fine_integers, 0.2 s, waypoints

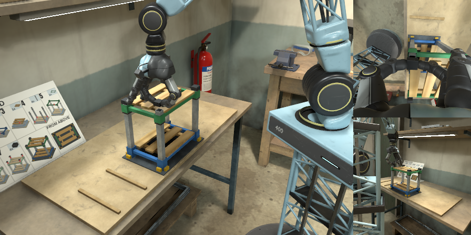R 522 -257 290, -1 -1 -100, 52 -85 0, 20, tips 0 -22 157, 30 105 172, 0 21 159, -30 94 176. Base. Camera 831 584 718, -36 -81 -47, -91 41 -2
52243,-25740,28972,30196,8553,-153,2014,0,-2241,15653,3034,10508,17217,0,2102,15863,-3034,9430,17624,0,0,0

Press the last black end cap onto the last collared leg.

52267,-25823,28931,30090,8521,68,611,0,-829,14943,3034,10851,16983,0,-232,14611,-3034,9420,17627,-8,0,5
